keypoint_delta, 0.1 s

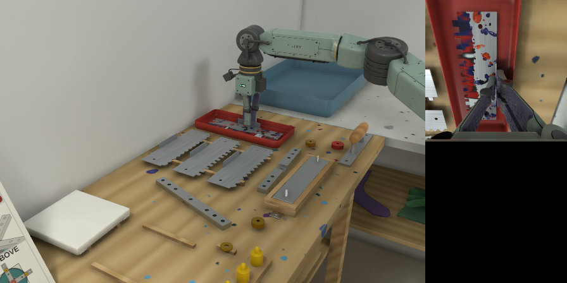R 110 519 1255, 1 100 0, 53 0 85, 1. Base. Camera 1366, 0 43 90, 100 0 0

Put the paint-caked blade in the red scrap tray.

R500503500501499503496499495 B500500500
